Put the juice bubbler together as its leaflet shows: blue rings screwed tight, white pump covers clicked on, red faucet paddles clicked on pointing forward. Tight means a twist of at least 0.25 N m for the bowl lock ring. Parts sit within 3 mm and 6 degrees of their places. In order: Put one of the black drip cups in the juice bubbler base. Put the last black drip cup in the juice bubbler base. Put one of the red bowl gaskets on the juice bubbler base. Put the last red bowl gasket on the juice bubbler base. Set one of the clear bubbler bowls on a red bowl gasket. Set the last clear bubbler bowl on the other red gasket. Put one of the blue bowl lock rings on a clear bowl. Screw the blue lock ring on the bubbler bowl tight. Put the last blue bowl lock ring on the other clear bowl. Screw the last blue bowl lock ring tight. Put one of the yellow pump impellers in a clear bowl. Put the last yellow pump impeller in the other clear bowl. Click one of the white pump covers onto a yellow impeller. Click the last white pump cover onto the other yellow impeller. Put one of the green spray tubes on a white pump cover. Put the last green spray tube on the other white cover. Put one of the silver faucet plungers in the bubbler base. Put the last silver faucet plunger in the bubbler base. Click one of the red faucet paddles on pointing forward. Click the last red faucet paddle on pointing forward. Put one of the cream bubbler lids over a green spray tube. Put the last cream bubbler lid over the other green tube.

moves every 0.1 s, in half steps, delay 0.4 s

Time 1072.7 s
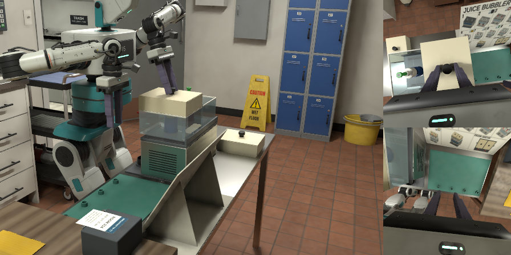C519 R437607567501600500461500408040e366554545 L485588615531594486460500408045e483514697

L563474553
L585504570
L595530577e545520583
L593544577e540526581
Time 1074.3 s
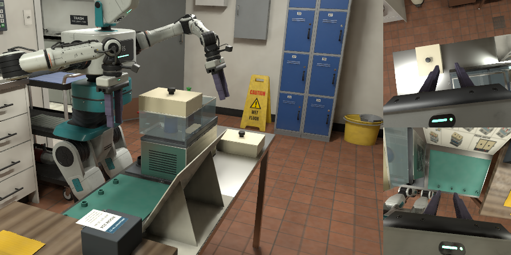C519 R437607567501600500461500408040e366554545 L547609668531594486460499408050e501533747

L553598542e509550500
L538596532
L521574517
L509546505
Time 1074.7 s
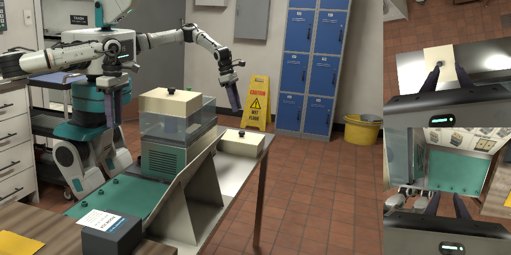C519 R437607567501600500461500408040e366554545 L565630682531594486460499408050e503544751

L504524498
L502510499
L500504500
hold
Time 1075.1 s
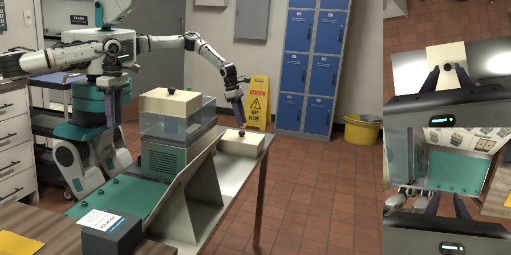C519 R437607567501600500461500408040e366554545 L569644686531594486460500408050e505553750

hold
hold
L502522499
L502542499502500499500
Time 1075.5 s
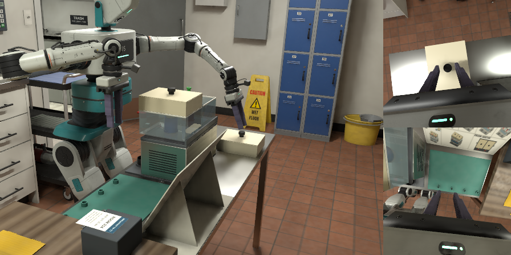C519 R437607567501600500461500408040e366554545 L569646686531594486460500408050e505554750

L502546499
L500534500
L500520500
L500510500
hold
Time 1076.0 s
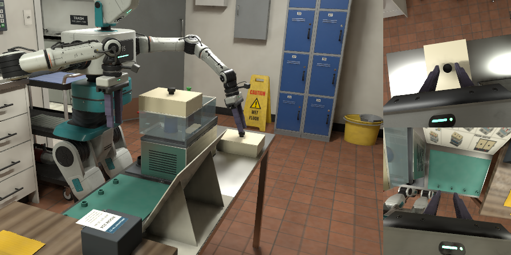C519 R437607567501600500461500408040e366554545 L569653686531594487460501408050e505558748

hold
L500500500500500500460
hold
hold
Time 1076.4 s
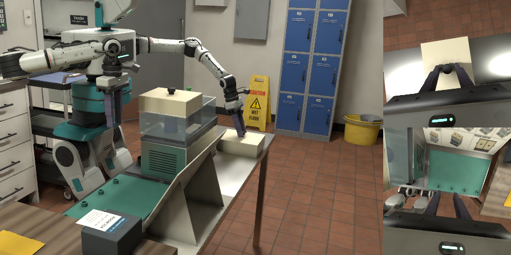C519 R437607567501600500461500408040e366554545 L569656686532594487460501408050e505559747

hold
hold
hold
L500480500e502484504
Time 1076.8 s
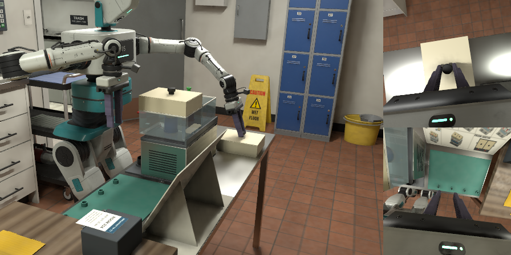C519 R437607567501600500461500408040e366554545 L569656686532594487460501408031e505559747

L500456500e496468511
L502428499e497460512
L500410500
L499396498
L497394499
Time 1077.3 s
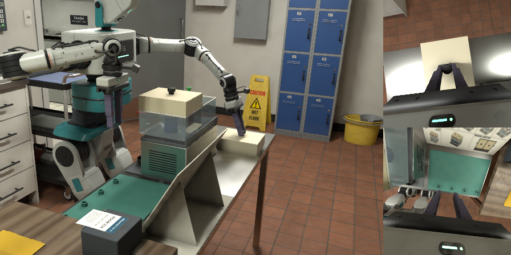C519 R437607567501600500461500408040e366554545 L569650686532594487460501408031e505556748

L500392500e490456513
L500392500e490452507
L502392499e489456505
L499392498e489458500
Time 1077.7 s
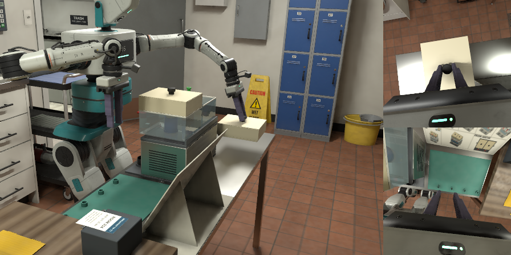C519 R437607567501600500461500408040e366554545 L569627686532594487460501408031e503547752

L491394495e488458499
L480396489e487454495
L462404484503500501500
L448412477
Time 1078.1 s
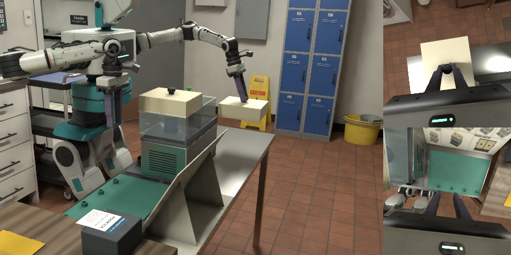C519 R437607567501600500461500408040e366553545 L569607686531594487460500408031e501537753

L434424470
L426434465503500501500
L418444462
L414452459e483460486
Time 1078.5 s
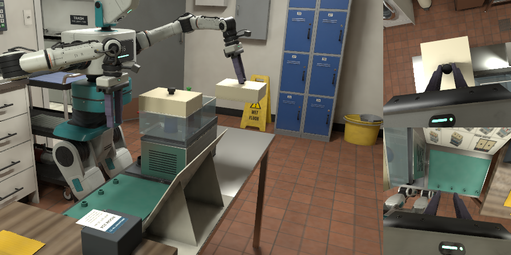C519 R437607567501600500461500408040e366554545 L560583682531594488460501408031e498528752

L411460460503502501500e481460482
L408464459503502503500e483464477
L407468458e484466472
L407470458501500502500
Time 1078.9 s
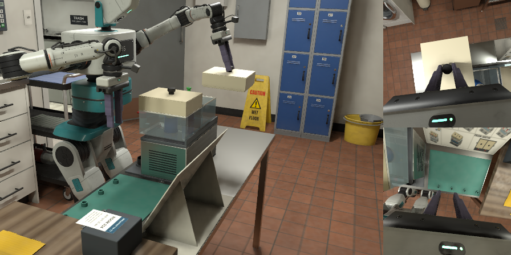C519 R437607567501600500461500408040e366553545 L541571673531594490460503408031e494519750

L407474458
L409482457501500502500
L420498463
L435514472503502501500e489482470
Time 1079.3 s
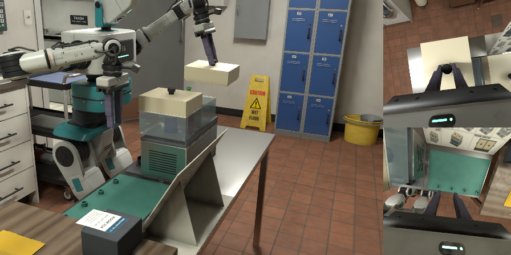C519 R437607567501600500461500408040e366554545 L523565665530595491460504408031e490511744

L459532481e496492480
L478548490501500502500e506506489
L492562497e514518496
L497564499e516520497
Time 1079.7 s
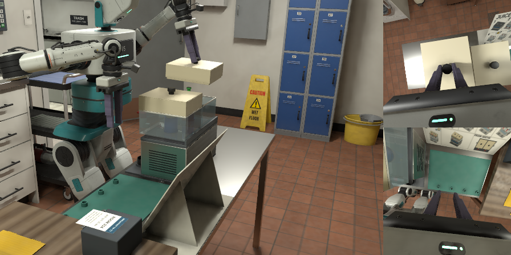C519 R437607567501600500461500408040e366553545 L506565657530595492460505409031e488506737

L500548500e513514499
L500530500e506508499
L498516501
L500506500
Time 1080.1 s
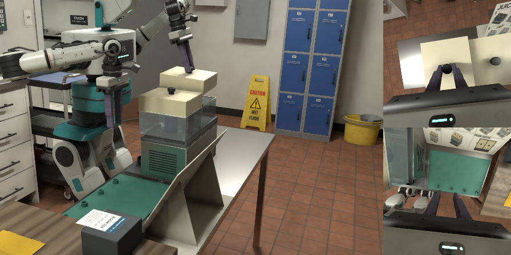C519 R437607567501600500461500408040e366554545 L503579655529595493460505409031e490509735

L500502500
L500500500
hold
hold
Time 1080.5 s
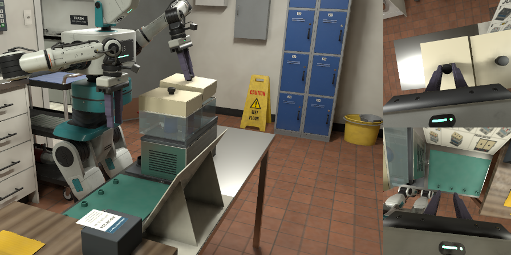C519 R437607567501600500461500408040e366554545 L503582655529595493460505409031e491510735

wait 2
L502500499
L502504499
L500508500
L499508498
L501508497
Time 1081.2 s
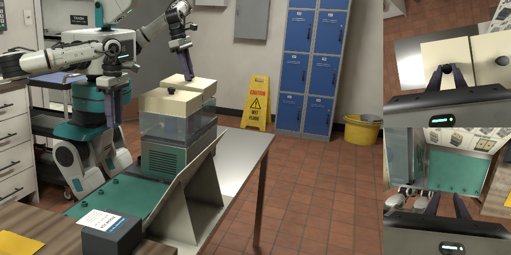C519 R437607567501600500461500408040e366554545 L503583655529595493460505409031e491511735

L501508497498500501500
L500506496
L499504498497500499500
L498504501497500497500
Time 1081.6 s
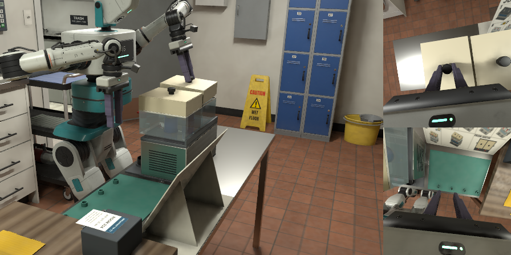C519 R437607567501600500461500408040e366554545 L503585655529595492460505409031e492511734

L499506503495500498500
L499506503495500498500
L499506503495500498500
L499502503
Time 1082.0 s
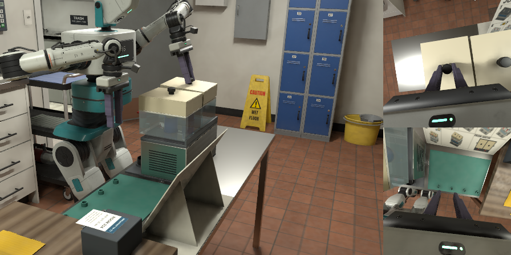C519 R437607567501600500461500408040e366554545 L503586655530595490460503408031e492512735

L499502503497500499500
L499504503
hold
hold
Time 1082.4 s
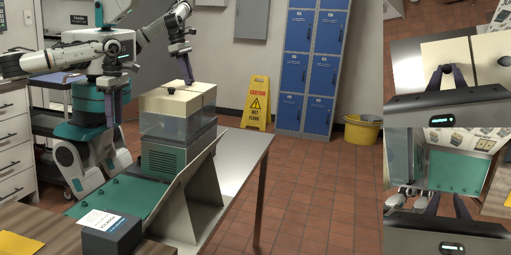C519 R437607567501600500461500408040e366554545 L503587655531594487460501408031e492513737

hold
L500500500500500500515
L500500500500500500514
hold
hold
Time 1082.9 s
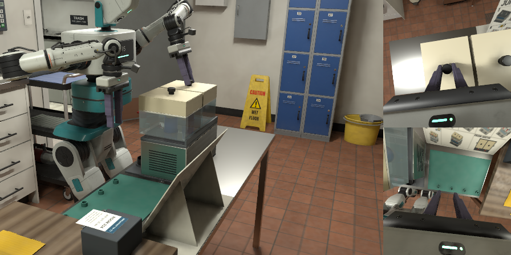C519 R437607567501600500461500408040e366554545 L503588656531594487460501408031e492513738

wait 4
L500476500
L501454506501500502500
L500450530502500505500e487488534
L501460558503500507500e488496558
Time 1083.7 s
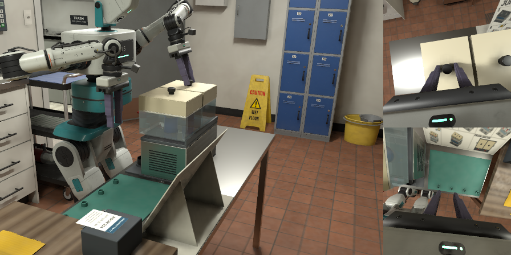C519 R437607567501600500461500408040e366554545 L503588656531594487460501408045e492513738

L503480592505500511500e491514585
L504496618507500516500e489532605
L502504630508500518500e484544609
L503506632510500518500e479548603
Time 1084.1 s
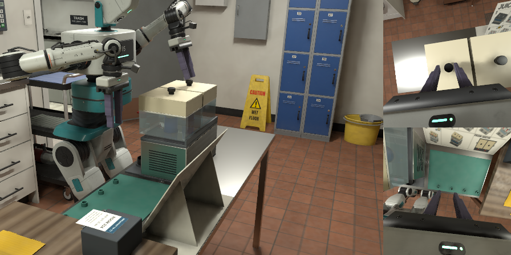C519 R437607567501600500461500408040e366554545 L503579660529595488460500408045e490511745

L503508632511500519500e474552594
L502510630511498519500e468556586
L503508623510498518500e467554574
L503508612508500514500e467550560
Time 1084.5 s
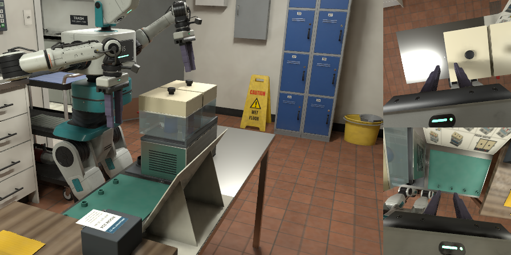C519 R437607567501600500461500408040e366553545 L504578686518598491460499409045e486520769

L502512584507500510500
L502514554505500507500
L501514528506500504500
L500512511
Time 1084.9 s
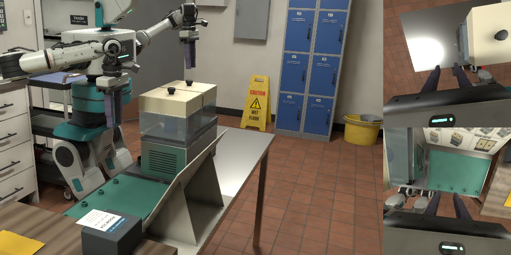C519 R437607567501600500461500408040e366554545 L504579713505600496460499408045e479533786

L502508504
hold
hold
hold
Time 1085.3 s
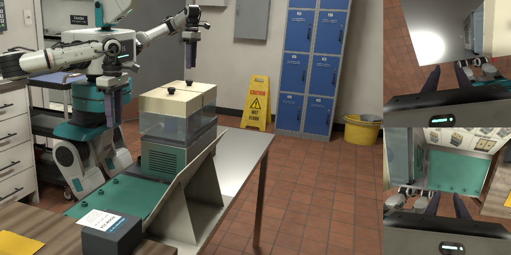C519 R437607567501600500461500408040e366554545 L504582723500600499460499408045e476537790

hold
hold
hold
hold
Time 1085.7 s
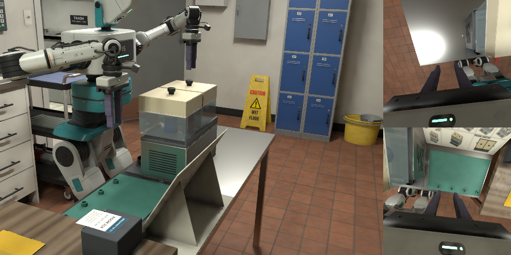C519 R437607567501600500461500408040e366554545 L504583724500600500460500408045e476537790

hold
hold
hold
hold
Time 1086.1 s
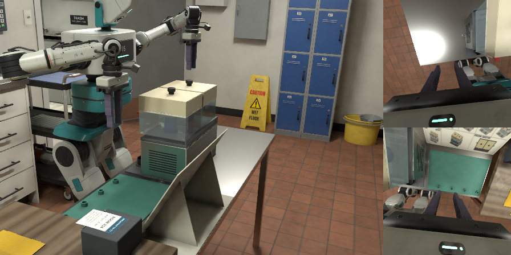C519 R437607567501600500461500408040e366554545 L504583724500600500460500408045e476537790

hold
hold
hold
hold
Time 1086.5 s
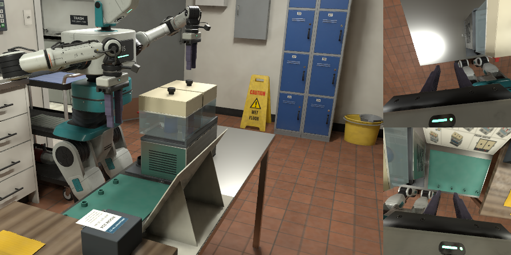C519 R437607567501600500461500408040e366554545 L504583724500600500460500408045e476537790

done
